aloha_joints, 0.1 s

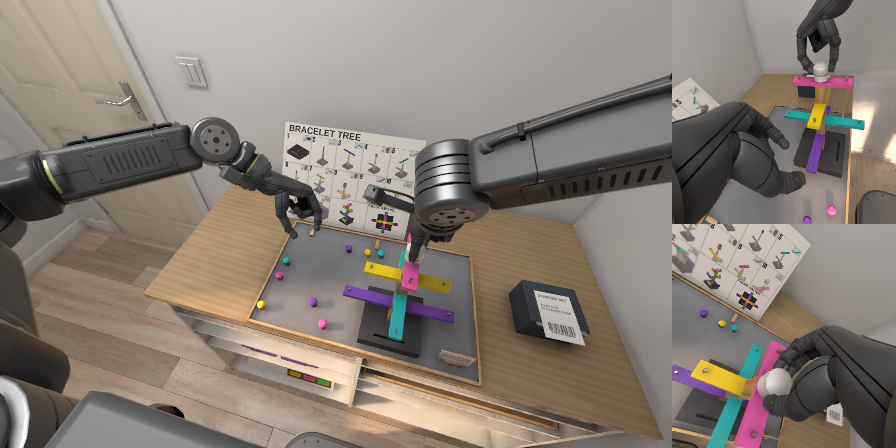R joints 131 17 -126 121 88 -62 112, 435 -38 306, -17 4 -99, 96 -24 -17, 26, tips 13 19 105, 20 58 105, 4 58 105, -8 36 47, -18 35 43. L joints 89 67 -92 111 123 -53 -8, 435 161 299, -38 -32 -87, -64 77 -1, 17, tips 13 -19 105, 13 -61 106, 5 -36 62, -8 -34 56, -18 -33 50. Torso joints 805. Base. Camera 130 22 674, 65 17 -74, 26 -97 0
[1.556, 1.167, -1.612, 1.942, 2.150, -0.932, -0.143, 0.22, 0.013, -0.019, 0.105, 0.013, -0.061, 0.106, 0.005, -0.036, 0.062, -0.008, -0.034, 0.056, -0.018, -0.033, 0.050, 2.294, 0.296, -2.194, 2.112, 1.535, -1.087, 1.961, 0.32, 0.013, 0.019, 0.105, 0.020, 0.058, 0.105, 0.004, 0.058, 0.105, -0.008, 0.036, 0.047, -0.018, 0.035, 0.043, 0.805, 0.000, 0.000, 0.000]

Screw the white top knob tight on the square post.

[1.556, 1.167, -1.612, 1.942, 2.150, -0.932, -0.143, 0.22, 0.013, -0.018, 0.105, 0.013, -0.061, 0.106, 0.005, -0.036, 0.063, -0.008, -0.034, 0.056, -0.018, -0.033, 0.050, 2.285, 0.329, -2.192, 2.127, 1.495, -1.044, 1.846, 0.33, 0.013, 0.018, 0.105, 0.020, 0.059, 0.105, 0.004, 0.059, 0.105, -0.008, 0.036, 0.047, -0.018, 0.035, 0.043, 0.805, 0.000, 0.000, 0.000]
